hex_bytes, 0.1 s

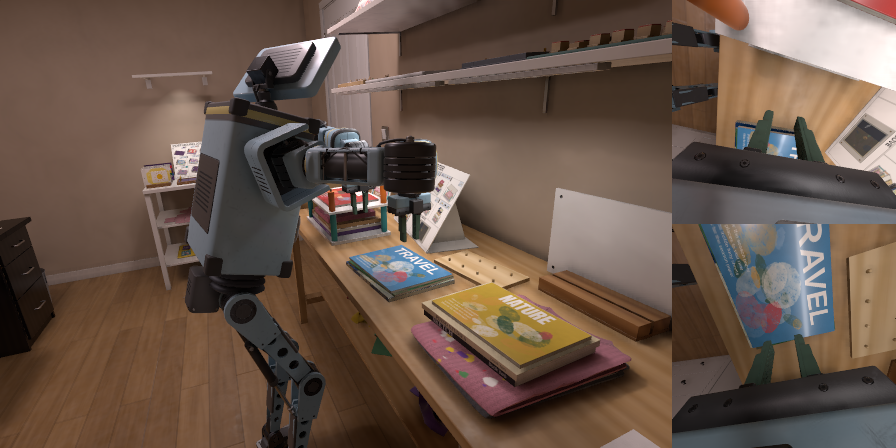R 181 384 1018, 0 100 -1, 93 1 38, 30. L 59 385 1318, 0 100 1, 93 -1 36, 30. Base. Camera 535, -2 31 95, 100 7 0

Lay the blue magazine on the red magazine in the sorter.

7417FE8D98068047F0BAA72A7FB8D08017F87F1B91800800800
